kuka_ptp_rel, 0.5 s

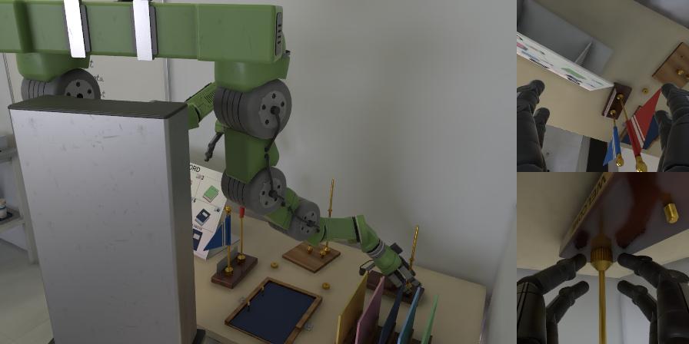R joints 37 2 34 34 -33 -50 -6, 441 -625 51, 12 -71 -69, 99 17 0, 34, tips 19 -25 146, 18 25 146, -18 25 146, -18 -25 147. L joints -21 45 35 27 129 136 -120, 636 -19 333, 0 0 -100, 0 -100 0, 126, tips 18 74 147, 18 -74 147, -18 -74 147, -18 74 147. Torso joints 839. Base. Camera -690 -344 815, 92 15 -36, 17 -98 2

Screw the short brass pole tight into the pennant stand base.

R: PTP_REL {A1 3.28, A2 -4.28, A3 3.78, A4 0.98, A5 3.87, A6 8.25, A7 -15.47}
R: GRIP(33.5)
R: SET_ring({ring_x 0.0, ring_y 1.8, ring_z 0.4})
L: PTP_REL {A1 -0.01, A2 -0.09, A3 0.11, A4 0.02, A5 -0.05, A6 0.06, A7 -0.04}
